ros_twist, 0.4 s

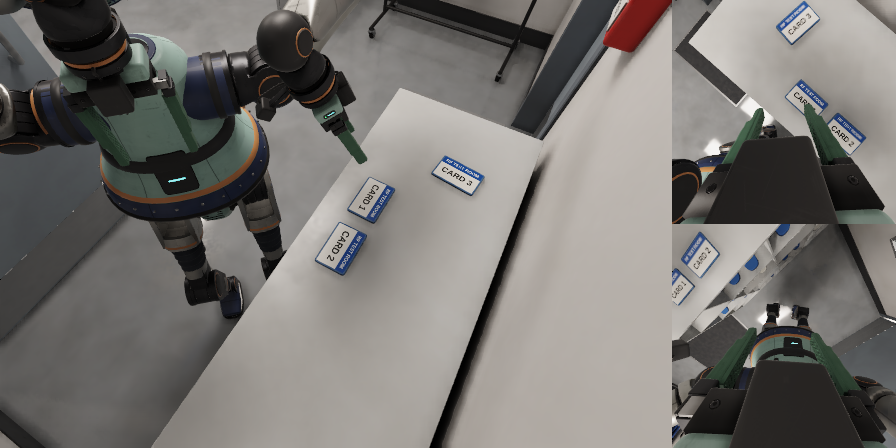R 280 48 219, 0 0 -100, 0 -100 0, 80. L 253 339 117, 0 43 -90, 100 2 1, 59. Camera 668 189 607, -47 14 -87, 27 96 0

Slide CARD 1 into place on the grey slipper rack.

right_twist: {linear: {x: 0.000, y: 0.000, z: 0.000}, angular: {x: 0.00, y: 0.00, z: 0.00}}
right_gripper: {position: 0.080}
left_twist: {linear: {x: -0.027, y: -0.014, z: 0.032}, angular: {x: 0.00, y: 0.00, z: 0.00}}
left_gripper: {position: 0.080}
